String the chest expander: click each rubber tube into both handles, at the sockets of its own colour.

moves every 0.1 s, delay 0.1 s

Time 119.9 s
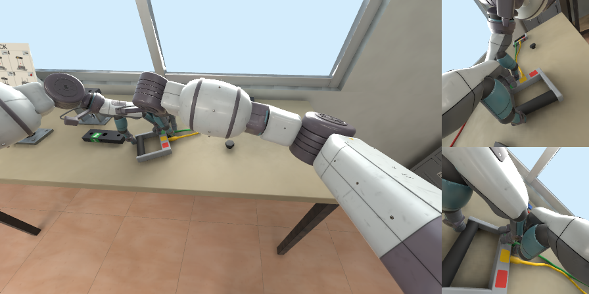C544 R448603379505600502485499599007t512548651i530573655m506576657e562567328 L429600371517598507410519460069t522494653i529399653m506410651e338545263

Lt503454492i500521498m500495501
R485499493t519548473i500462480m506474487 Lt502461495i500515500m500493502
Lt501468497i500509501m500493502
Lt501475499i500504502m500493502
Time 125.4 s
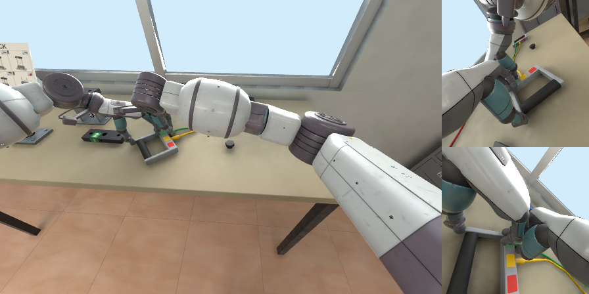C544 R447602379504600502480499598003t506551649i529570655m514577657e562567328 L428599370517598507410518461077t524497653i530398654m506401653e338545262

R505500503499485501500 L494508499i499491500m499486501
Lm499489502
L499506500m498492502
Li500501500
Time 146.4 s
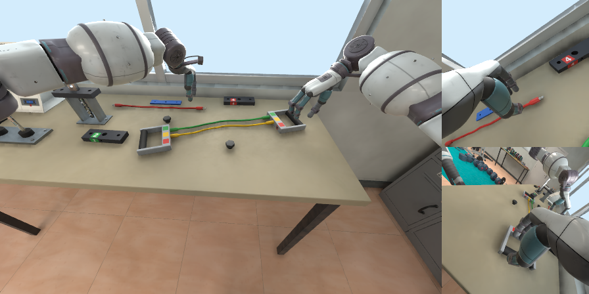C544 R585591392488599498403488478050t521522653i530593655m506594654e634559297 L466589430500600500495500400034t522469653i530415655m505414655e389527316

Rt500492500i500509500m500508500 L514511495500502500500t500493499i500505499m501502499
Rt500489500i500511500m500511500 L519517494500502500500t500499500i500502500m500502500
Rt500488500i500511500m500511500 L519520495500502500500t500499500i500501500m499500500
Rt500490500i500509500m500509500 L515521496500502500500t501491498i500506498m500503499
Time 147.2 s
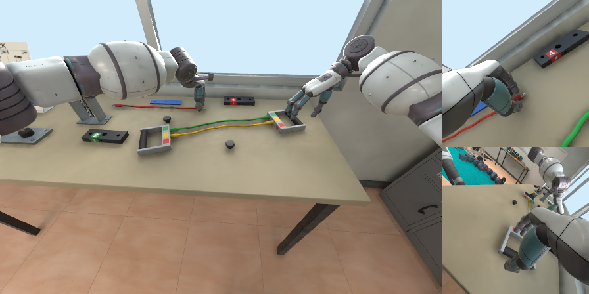C544 R585591392488599498403488478084t521506653i530610655m505610654e634559297 L475603427500600500491500400023t522463653i530421654m506418654e393532318

Li500497501
hold
Lt500503500
Lt500504501
hold
Lt500498501i500504500m500503501
Lt500497501i500505500m500504501
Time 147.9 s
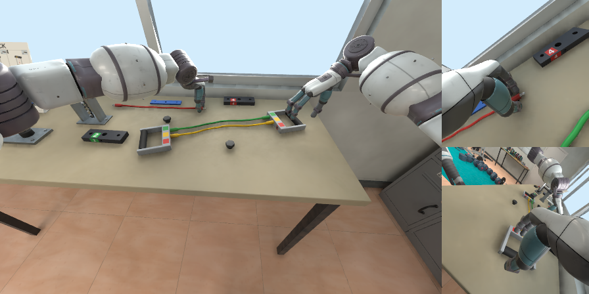C544 R585591392488599498403488478084t521505653i530610655m505610654e634559297 L475604428500600500491500400025t522464653i530418655m505418654e393534318

Lt500496500i500506500m500505500
Lt500494500i500506500m500506500
Lt500494500i500506500m500506500
Lt500494500i500506500m500506500
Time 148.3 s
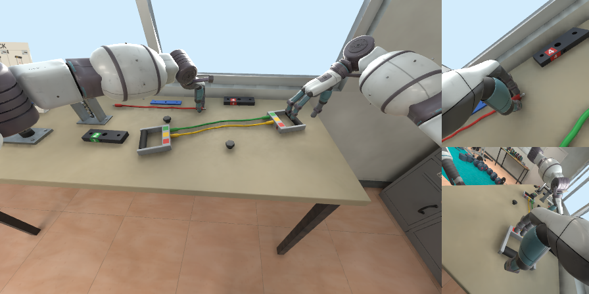C544 R585591392488599498403488478084t521505653i530610655m505610654e634559297 L475604427500600500491500400016t521461654i530425655m505425655e393533318

Lt500493499i500506499m500506499
Lt500492498i500504499m500502499
Lt502481494i500510496m501505497
Lt503471489i499516493m501508496
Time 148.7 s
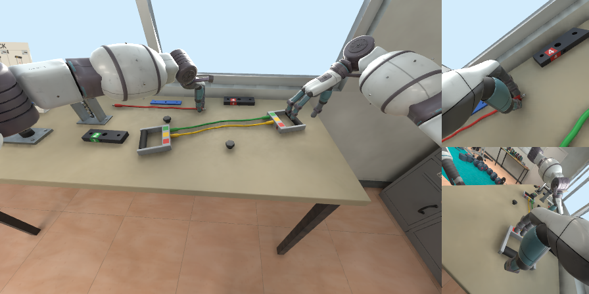C544 R585591392488599498403488478084t521505653i530610655m505610654e634559297 L475604427500600500491500400011t521460654i530429655m505428655e393533318

L500499501t503468488i499519492m501510496
L501492501t503469488m501511495
L506483501i500520492
L513475501500499500500e509485504
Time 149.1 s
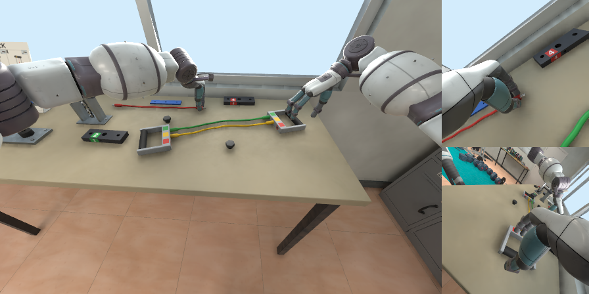C544 R585591392488599498403488478084t521505653i530610655m505610654e634559297 L475603427500600500491500400008t521457653i529429655m506428655e393533318

L525472502500498500500m500511495
L537474503500496500500
L546480504500495500500
L551484505500495501500e544490516
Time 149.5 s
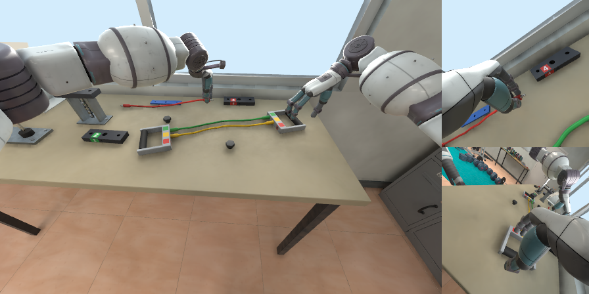C544 R585591392488599498403488478084t521505653i530610655m505610654e634559297 L487591428500600500495500400008t521457654i531430655m506428655e400528321

L553488505500495501500e548490515
L555489505500495500500e550492513
L554491504501495500500e552494512
L554492504501495500500e552496509
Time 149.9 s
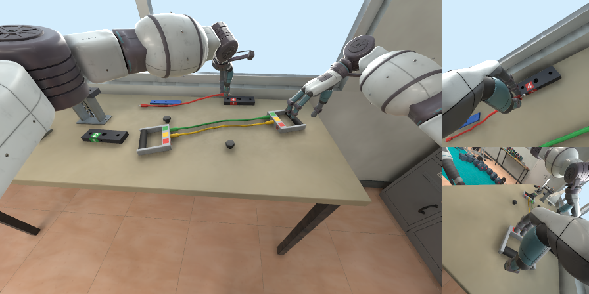C544 R585591392488599498403488478084t521505653i530610655m505610654e634559297 L507586430500600499502499400008t521457654i531430655m506428655e419524327

L554493502501495500500e553496507
L554494497500495500500
L552496488500495500500
L548499477501495500500t505470488
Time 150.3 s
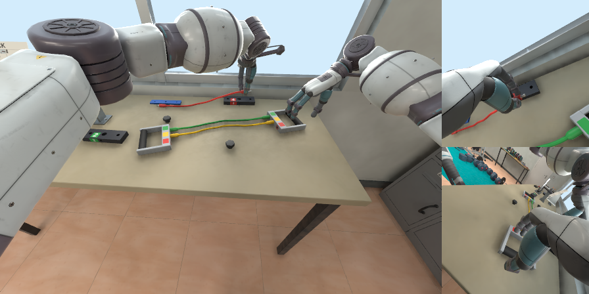C544 R585591392488599498403488478084t521505653i530610655m505610654e634559297 L532583430500600499510499400008t521457654i531430655m506428655e441523329

L538502466501495500500e518493499
L526505456500495500500
L513509450500495501500
L504512448500495500500e484497500
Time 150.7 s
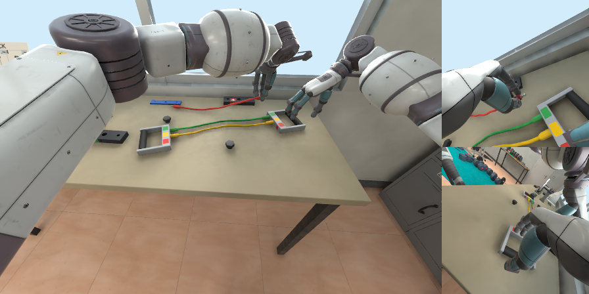C544 R585591392488599498403488478084t521505653i530610655m505610654e634559297 L546585414500600500517500402008t522457653i532429655m506428655e450521330

L500514450499495500500e485498500
L499516454499495500500e488501500
L499520460e493505501
L500523468498498501500e496508501
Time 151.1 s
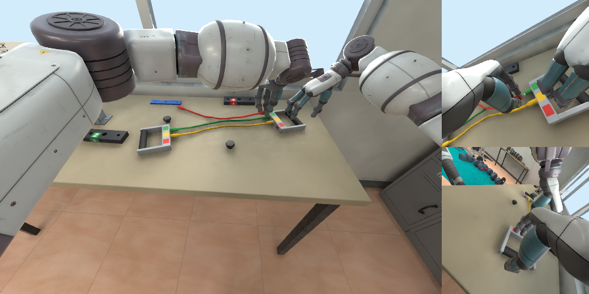C544 R585591392488599498403488478084t521505653i530610655m505610654e634559297 L546590394500600502524502403008t522457653i532429655m506428655e444521330

L501524477e499511501
L502524485499500500500e501511501
L502521492e502511501
L502519497499500500500e504510501
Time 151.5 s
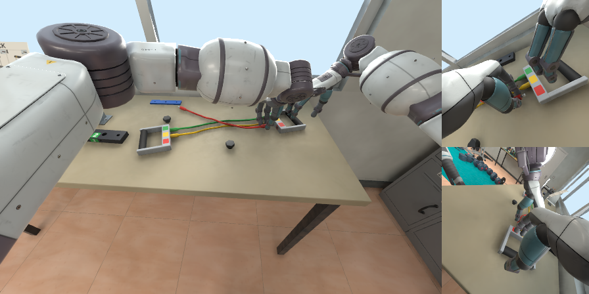C544 R585591392488599498403488478084t521505653i530610655m505610654e634559297 L547599386500600501525501403008t522457653i532429655m506428655e443524330

L501512500
L501506500
Lt503469488
hold
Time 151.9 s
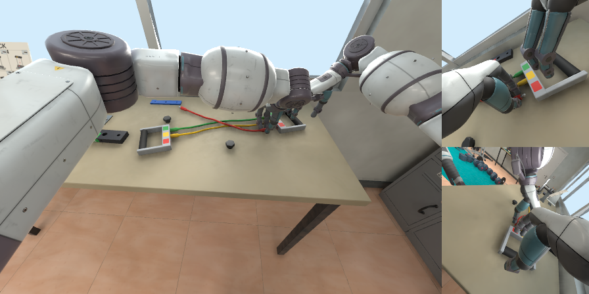C544 R585591392488599498403488478084t521505653i530610655m505610654e634559297 L547603385500600500525500403008t522457653i532429655m506428654e444527330

hold
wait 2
R500501501
R500502501
hold
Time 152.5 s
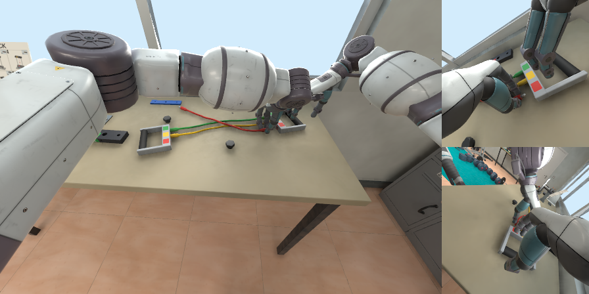C544 R585591392488599498403488478084t521505653i530610655m505610654e634559297 L547603385500600500525500403008t522457653i532429655m506428654e444527330

R500501501
hold
R500501501 L501504500
R496506499 L504500500
R491512497500501500500 L507497500
R489516495 L508497500
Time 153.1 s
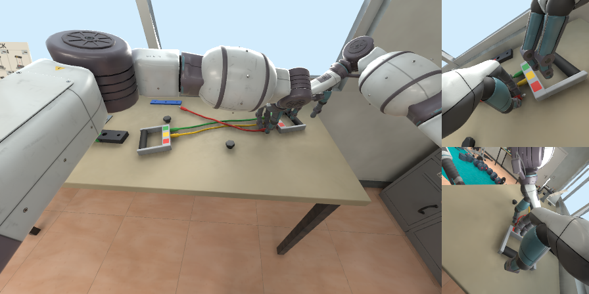C544 R584592392488599498403488478084t521505653i530610655m505610654e634559297 L548603385500600500525500403008t522457653i532430655m506428655e444527330

R490516495500501500500 L507497500
R493517497 L507499500
R497518499 L506500501
R500522500
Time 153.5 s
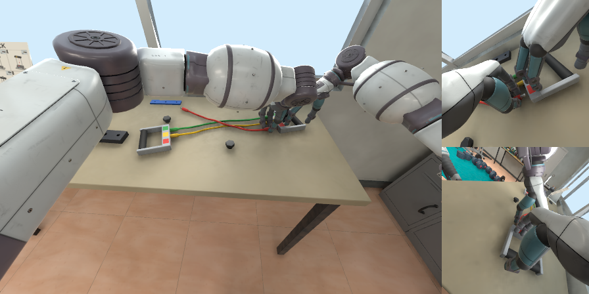C544 R580598390488599498403488479084t521505653i530610655m505610654e634563295 L551602385500600500525500403008t522457653i532429655m506428655e447527330

R499529500e500507497 L501501501
R499529500
R498528500500500495500m501501501
Ri502498501
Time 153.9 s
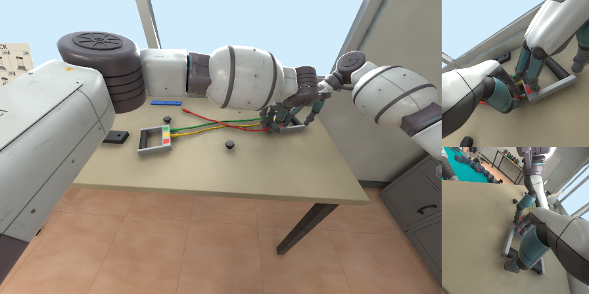C544 R580600391482598498404482480085t521505653i528612654m505610654e634565296 L552602386500600500525500403008t522457653i532429655m506428655e448528331

hold
Ri502497501m500502500
hold
Ri502496502 L500503504
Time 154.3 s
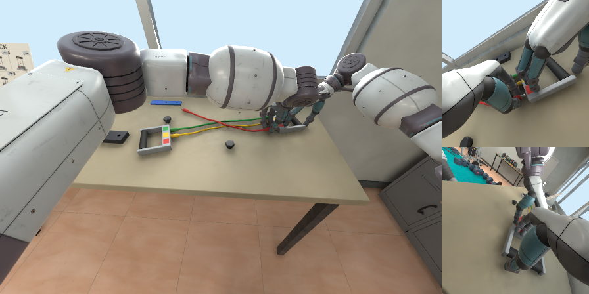C544 R580600391480598497404479480085t521505653i529612654m506609654e634565296 L552602386500600500525500403008t522457653i532429655m506428655e448528331

Rm500503501 L500504505
Ri503495502
hold
R497525500i502494501 L500502503
